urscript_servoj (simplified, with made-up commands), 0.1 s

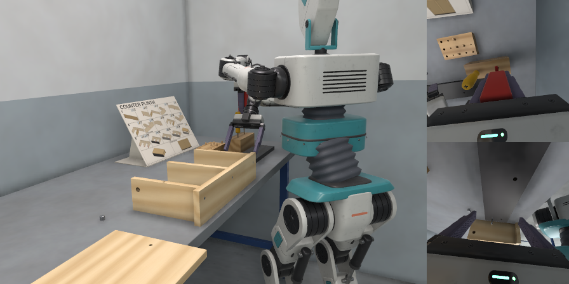R joints 69 -5 -81 72 -76 74 -64, 316 208 68, -47 47 -75, -71 -70 1, 124. L joints 99 3 -93 40 -82 95 -98, 605 69 176, 0 -1 -100, 70 -72 0, 42. Torso joints 312. Base. Camera -1020 762 420, 93 -30 -21, -31 -95 -3
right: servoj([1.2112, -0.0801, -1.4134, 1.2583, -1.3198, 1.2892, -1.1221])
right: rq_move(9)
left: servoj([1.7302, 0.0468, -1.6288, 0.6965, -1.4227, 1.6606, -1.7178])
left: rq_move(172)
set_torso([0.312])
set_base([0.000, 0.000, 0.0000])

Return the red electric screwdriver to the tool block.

right: servoj([1.2111, -0.0799, -1.4136, 1.2593, -1.3202, 1.2888, -1.1216])
left: servoj([1.7237, 0.0499, -1.6305, 0.7038, -1.4256, 1.6534, -1.7146])
left: rq_move(192)
set_base([0.000, 0.000, 0.0004])
